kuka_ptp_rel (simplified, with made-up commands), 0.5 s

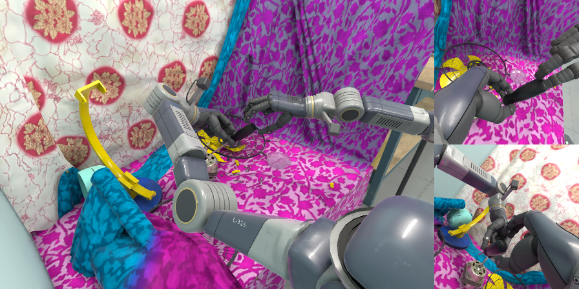R joints 65 64 -86 117 50 -23 14, 521 -79 245, 56 44 -70, 50 49 71, 44, tips 15 18 124, 24 76 125, 6 76 125, -10 40 66, -21 39 59. L joints 0 76 -34 30 83 -94 -12, 573 -40 189, -64 -33 -70, -58 80 16, 16, tips 15 -32 124, 23 -62 125, 6 -63 125, -10 -43 56, -22 -42 51. Torso joints 479. Camera 73 441 675, 61 -52 -59, -66 -75 -2

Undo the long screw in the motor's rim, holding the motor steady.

R: PTP_REL {A1 -3.61, A2 -3.99, A3 -0.26, A4 -3.48, A5 -4.76, A6 0.36, A7 -0.40}
R: GRIP(43.9)
L: PTP_REL {A1 0.06, A2 -0.03, A3 0.01, A4 0.09, A5 -0.01, A6 -0.04, A7 0.03}
L: GRIP(1.5)
